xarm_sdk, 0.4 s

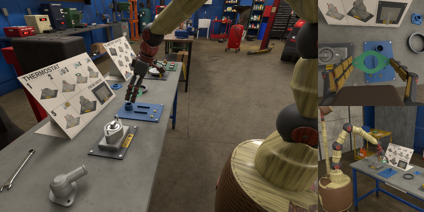R 650 -15 982, 37 3 -93, 35 -93 11, 116. Camera 172 529 1325, 46 -73 -50, -84 -53 0
arm.set_servo_cartesian([649.6, -15.4, 982.2, 173.3, -21.0, 22.8])
arm.set_gripper_position(747)

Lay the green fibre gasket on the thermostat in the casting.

arm.set_servo_cartesian([633.9, 60.8, 984.2, 173.8, -21.0, 23.0])
arm.set_gripper_position(730)
